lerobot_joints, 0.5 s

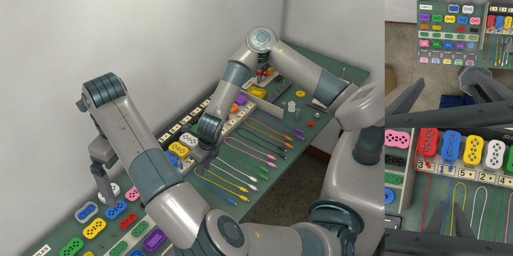R joints 110 16 -116 110 -89 68 -78, 564 -30 85, 17 -5 -98, -18 -98 2, 24. L joints 154 42 -127 78 -49 110 -151, 523 380 522, 0 0 -100, 0 -100 0, 128. Torso joints 615. Base. Camera 68 801 1264, 38 -60 -70, -88 -48 -7
{"right_j1.pos": 109.6, "right_j2.pos": 15.5, "right_j3.pos": -115.9, "right_j4.pos": 109.9, "right_j5.pos": -88.6, "right_j6.pos": 67.6, "right_j7.pos": -77.9, "right_grip.pos": 19, "left_j1.pos": 154.0, "left_j2.pos": 41.5, "left_j3.pos": -126.8, "left_j4.pos": 78.0, "left_j5.pos": -49.1, "left_j6.pos": 110.4, "left_j7.pos": -151.5, "left_grip.pos": 100, "t1.pos": 615.2, "forward.pos": 0.0, "left.pos": 0.0, "turn_left.pos": 0.0}

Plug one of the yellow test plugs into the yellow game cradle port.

{"right_j1.pos": 103.2, "right_j2.pos": 19.9, "right_j3.pos": -111.0, "right_j4.pos": 106.0, "right_j5.pos": -67.2, "right_j6.pos": 71.8, "right_j7.pos": -93.1, "right_grip.pos": 19, "left_j1.pos": 154.0, "left_j2.pos": 41.5, "left_j3.pos": -126.8, "left_j4.pos": 78.1, "left_j5.pos": -49.2, "left_j6.pos": 110.3, "left_j7.pos": -151.4, "left_grip.pos": 100, "t1.pos": 615.2, "forward.pos": -0.1, "left.pos": 0.1, "turn_left.pos": 0.0}
